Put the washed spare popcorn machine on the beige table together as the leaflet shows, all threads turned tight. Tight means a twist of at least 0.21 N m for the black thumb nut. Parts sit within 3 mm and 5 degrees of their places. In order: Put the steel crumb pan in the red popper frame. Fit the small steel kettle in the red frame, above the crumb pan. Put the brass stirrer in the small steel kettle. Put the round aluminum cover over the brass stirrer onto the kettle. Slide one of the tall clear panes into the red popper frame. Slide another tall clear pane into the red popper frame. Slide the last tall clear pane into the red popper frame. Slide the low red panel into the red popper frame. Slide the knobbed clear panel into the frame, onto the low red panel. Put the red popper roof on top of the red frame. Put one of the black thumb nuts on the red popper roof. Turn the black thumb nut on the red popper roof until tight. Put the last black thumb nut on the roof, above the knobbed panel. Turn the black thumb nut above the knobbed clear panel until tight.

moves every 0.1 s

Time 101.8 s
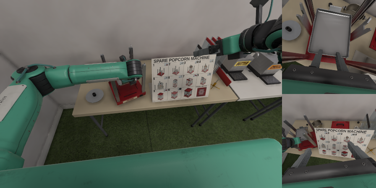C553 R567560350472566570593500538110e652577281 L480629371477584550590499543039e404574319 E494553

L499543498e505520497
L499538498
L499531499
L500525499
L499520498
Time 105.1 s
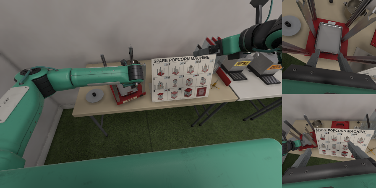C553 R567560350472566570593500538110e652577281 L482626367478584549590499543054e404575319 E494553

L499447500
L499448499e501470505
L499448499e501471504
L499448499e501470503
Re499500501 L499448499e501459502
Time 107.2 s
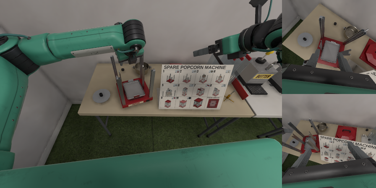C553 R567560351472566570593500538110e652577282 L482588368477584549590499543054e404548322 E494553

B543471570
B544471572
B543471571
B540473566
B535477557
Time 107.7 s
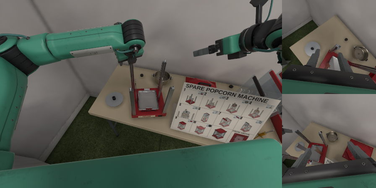C553 R566560350472566569593500538110e651576276 L482589367477584549590499543054e405548321 E494553

B528482546
B519487533
B509493517
hold
hold
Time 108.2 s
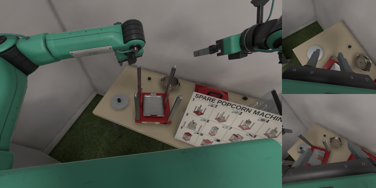C553 R567560350472566570593500538110e652576281 L482588367477584549590499543054e404548321 E494553

hold
hold
hold
hold
hold
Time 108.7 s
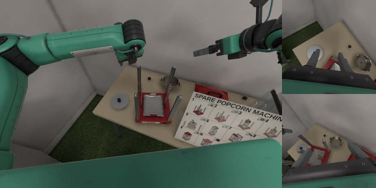C553 R567560350472566570593500538110e651576281 L482588367477584549590499543054e404548321 E494553

hold
E490501
E468502
E443504
E431505
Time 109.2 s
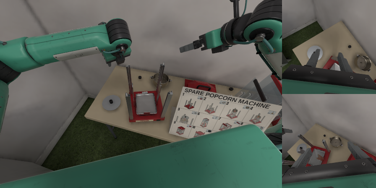C554 R549560359462566565586500551110e643576302 L463588363470584545583499556054e392548306 E485553

E442504
hold
hold
hold
hold
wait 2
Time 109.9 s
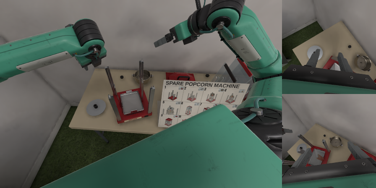C554 R527560365452566558577500564110e629576325 L442588356463584540573499568054e381548288 E476554

hold
L487497490502505502500
L473494480505510504500
L463491473507514505500
L460490470507516505500
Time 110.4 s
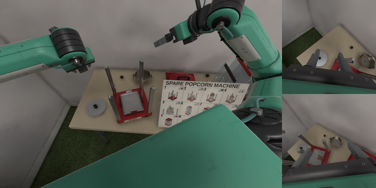C554 R527560365452566558577500564110e629576325 L430585347466578552583499556054e370547277 E476554

L459491470508516505500
L460491470508516505500
L460491470508516504500e460503428
L459490469509517503500e466504419
L460490469509516503500e471507413
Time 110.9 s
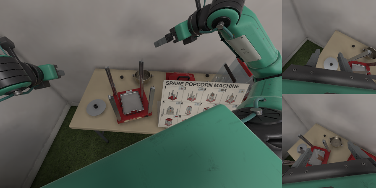C554 R527560365452566558577500564110e630576324 L409581332480566572596499527054e348548240 E476554

L461490469509516503500e481509411
L465491472508514502500e490507417
L471493477506512501500
L484495487504507500500
L495498496
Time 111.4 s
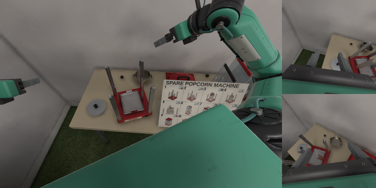C554 R527560365452566558577500564110e630576326 L395577321494557582600499507054e343552203 E476554

hold
hold
hold
hold
R500499499 L500499498
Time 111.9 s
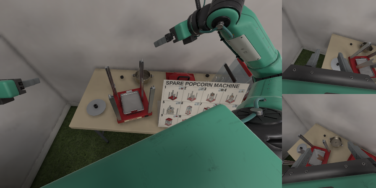C554 R527560365452566558577500564110e629576325 L395577321494557582600499508054e343552202 E476554

R499500500
R498501502499500500500e497500503
R496501505497499500500e496498505
R493502507496499500500e494497508
R490503508496499500500e493497510
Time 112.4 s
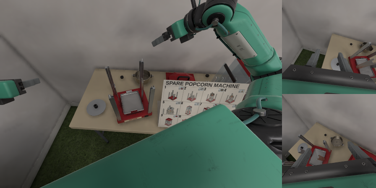C554 R525561368452569554576503565110e628575327 L395578321494557582600499508054e343552202 E476554

R489503510495498500500e491495511
R488504512494498500500e489493512
R486505513494499500500e489492513
R485505515494499499500e486489515
R484505516494499498500e485487516
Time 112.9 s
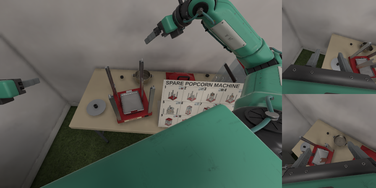C554 R517564376451575545575509566110e622571334 L395577321494557582600499508054e343552202 E476554

R485506518494499498500e487484514
R486507519494500497500e487481514
R487506520494501496500e485479515
R489505521495502496500e486477513
R491504522496502496500e488477511
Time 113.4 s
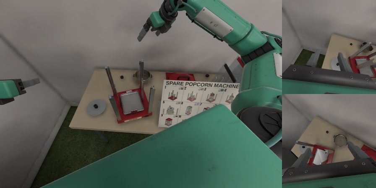C554 R510568386456582537576512564110e615561341 L395578321494557582600499508054e343552202 E476554

R495503523496503495500e487474511
R498502524497504495500e488473509 Le501501501
R501500524498505495500e490472506
R506499524498505495500e489472505
R508497524499506495500e492475503
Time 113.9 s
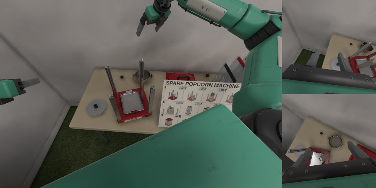C554 R510569401468588535582508557110e610546345 L395577321494557582600499508054e343551202 E476554

R510496523500506495500e492476502
R512494521500506496500e493478501
R513493518501506496500e494480500
R513494516501505497500e495481499
R511494514501504498500e496485499
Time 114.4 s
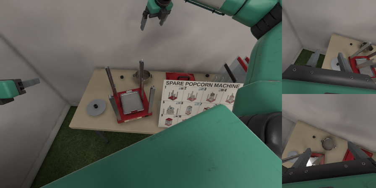C554 R517566412478590538588501548110e607534344 L395577321494557582600499508054e343551201 E476554

R509494510501503498500e496490500
R507495506501503498500e497493500
R504497503e498496500
Re497497501
hold
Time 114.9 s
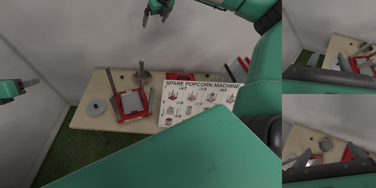C554 R519565415481590539589499545110e606530344 L395577321494557582600499508054e343551201 E476554

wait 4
R501499498
hold
R501498498
hold
hold
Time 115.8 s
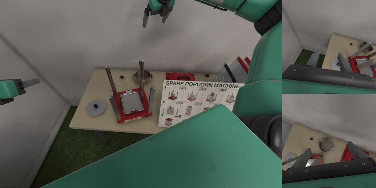C554 R519565414481590540589499545110e607530344 L395577321494557582600499508054e343551201 E476554

R500515500501498501500
R500531501502496501500
R500543502503494502500
R500547502503494502460
R500550501503494502460
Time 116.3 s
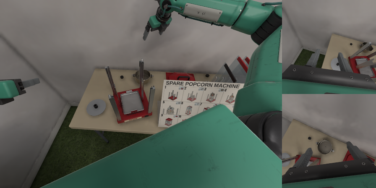C554 R518585416475588541585499552093e610538343 L395577321494557582600499508054e343551201 E476554

R499549501504494503460e506518499
R499549501504493503460e505518499
R499549501503493503460e503518500
R499551502503494503478e501520501
R499549502504494503500e499520502
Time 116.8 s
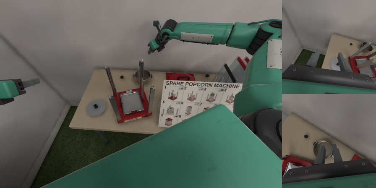C554 R518612417466584543578500562021e613548343 L395578321494557582600499508054e343551201 E476554

R499550501503493502500e497520503
R499549501503493502500e494519504
R499549501503494503500e495520503
R499548501503494503500e494520503
R499542501503494503500e492517504
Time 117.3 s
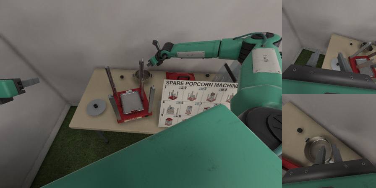C554 R517639418457580543570499571021e611559344 L395577321494557582600499508054e343551201 E476554

R499534500502495502500
R500520499
R500505500501500501500
hold
R501498499500500500500
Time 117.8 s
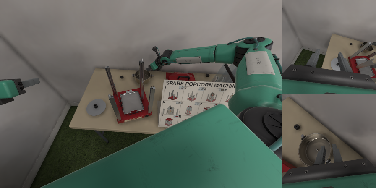C554 R517646419454578543568499574021e609563345 L395577321494557582600499508054e343551201 E476554

hold
hold
R497507504500501500500
R493515508
R493519507500501501500
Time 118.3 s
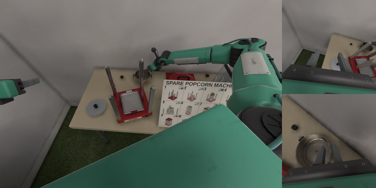C554 R515651421455578543568500573021e606565346 L395577321494557582600499508054e343551202 E476554

R496517505500502501500
R498514503
R499512500
R499509499
R499506499
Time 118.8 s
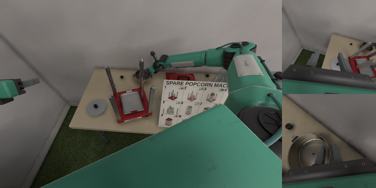C554 R514658422455578543569500572021e602569348 L395577321494557582600499508054e343551201 E476554

hold
hold
R501498499500500500478
hold
hold
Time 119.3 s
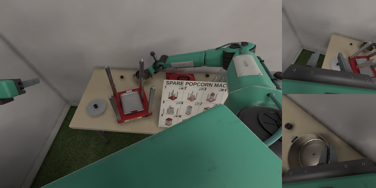C554 R514658422455578543569500572005e602569348 L395577321494557582600499508054e343551201 E476554

hold
hold
hold
R500486499
R500473499e504486500
R499465499
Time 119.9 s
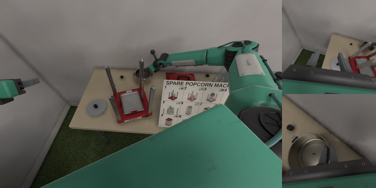C554 R514653422455578544569500572005e603567347 L395577321494557582600499508054e343551201 E476554

R499464498
R500464498
R500465499
R500465499
R500464499
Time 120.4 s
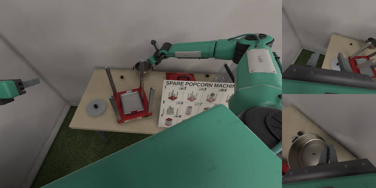C554 R514635422455578544569500572005e608560346 L395578321494557582600499508054e343551201 E476554

R500464499e503487499
R499463499e503485499
R500463499
R500463498
R499461498
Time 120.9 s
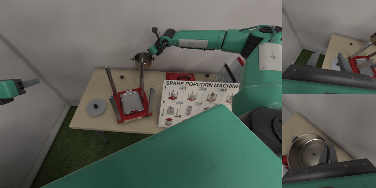C554 R514619422455578543569500572005e611552344 L395578321494557582600499508054e343551201 E476554

R500461499
R500460499
R500460499e500486499
R500459498
R500458498
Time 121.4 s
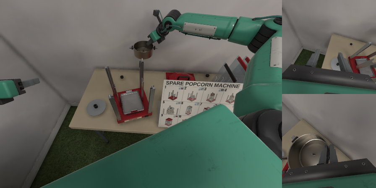C554 R514598422455578543569500572005e613545342 L395577321494557582600499508054e343551201 E476554

R500458498
R498459494500499501500
R491470478500496500500
R484483460500494500500e504492496
R480492451500493501500
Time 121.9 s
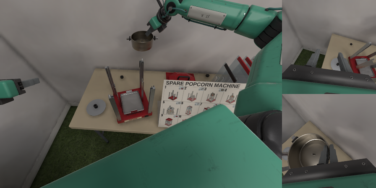C554 R510579414453578541566500575005e614540341 L395577321494557582600499508054e343551201 E476554

R479496447500492501500
R479498446499492500500
R479499446499491500500
R479499445499491501500e499497500
R480502446499492501500e498496501
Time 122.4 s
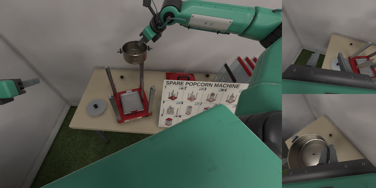C554 R500578388448578535555499584005e616539339 L395577321494557582600499508054e343551201 E476554

R482515452500493500500
R484530459500493500500
R488534467499494501500
R491533473499496501500
R494529481499497500500
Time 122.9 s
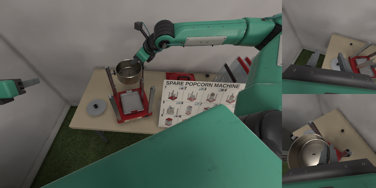C554 R490592366444578528544499590005e614543342 L395577321494557582600499508054e343551201 E476554

R497526488e493508505
R499523494e497505503
R500521498
R501514499
R501506499
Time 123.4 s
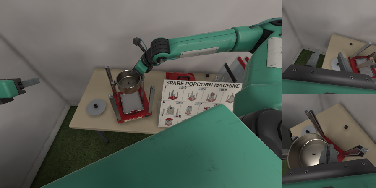C554 R489605363444578527543499590005e612547343 L395577321494557582600499508054e343551201 E476554

hold
hold
hold
R501499499499500502500
R500499498498500505500
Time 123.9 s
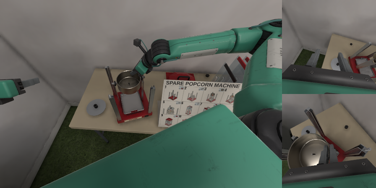C554 R489606363442577527543501590005e612548343 L395577321494557582600499508054e343551202 E476554

R500500498497501506500
R500501498497501506500
R500501498
R501503499499500502500
R501503499
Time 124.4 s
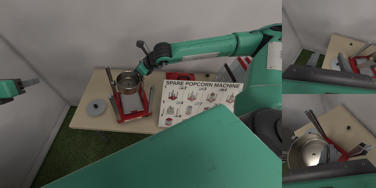C554 R489607363437574525543506590005e614550342 L395577321494557582600499508054e343551202 E476554

R502503499
R503502499500500500500
R503501499500500498500
R503501499500500497500
R501501499501500496500
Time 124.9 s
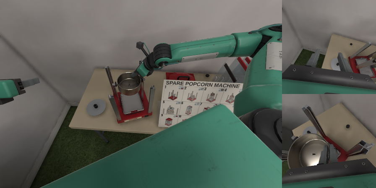C554 R490609363440576526544504590005e614551342 L395577321494557582600499508054e343551202 E476554

R501502499501500496500
R501503499
R501504499
R501504499
R501504498
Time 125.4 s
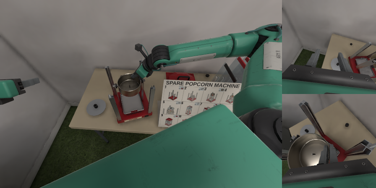C554 R490612363442577527544502590005e613551343 L395577321494557582600499508054e343551202 E476554

R500504498
R500504498
R500504499
R501502499
R501500499
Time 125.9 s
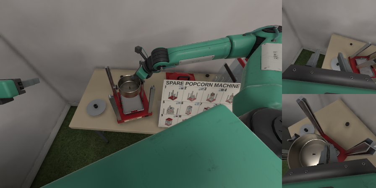C554 R490614363442577526544502590005e612552344 L395577321494557582600499508054e343551202 E476554

hold
hold
R500500498500500500510
hold
hold
hold
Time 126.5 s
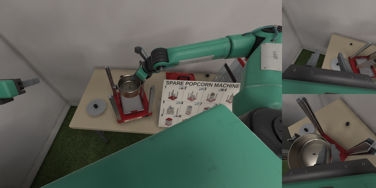C554 R490614363443578526544502590015e612552344 L395577321494557582600499508054e343551202 E476554

hold
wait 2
R502489499e502493499
R504479498e505487497
R509472495
R512471493
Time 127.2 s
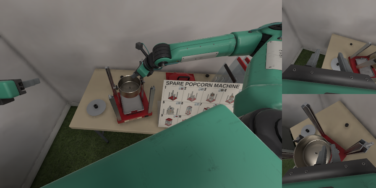C554 R492608362443578526544502590015e614549342 L395578321494557582600499508054e343551202 E476554

R510467495
R506465497
R502464498
R500466499
R500478499e501490499
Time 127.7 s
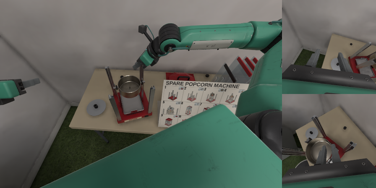C554 R494590361442577526544502590015e618544339 L395578321494557582600499508054e343551202 E476554

hold
hold
hold
hold
hold
B497499500
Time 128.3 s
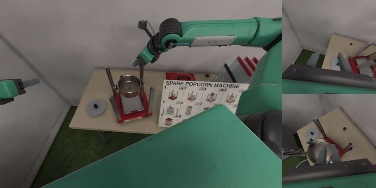C554 R494588361442577526544502590015e618542338 L395577321494557582600499508054e343551202 E476554

B487494500
B474488501
R504497496501500501500 B461483502
B452479501
R503498498 B447477501
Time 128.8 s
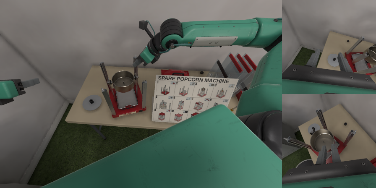C554 R495587360442577526544502590015e619542337 L396577320494557582600499508054e343551201 E476554

B447476501
B449478502
B456481501
B467485501
B480491500
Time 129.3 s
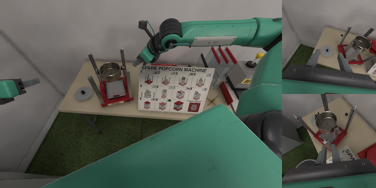C554 R494587361442577527544502590015e617542339 L395577321494557582600499508054e342551203 E476554

hold
hold
hold
hold
hold
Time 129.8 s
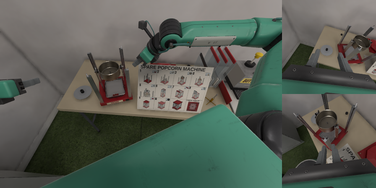C554 R494588361442577526544502590015e619542338 L395578321494558582600499508054e343551201 E476554

hold
hold
hold
hold
hold
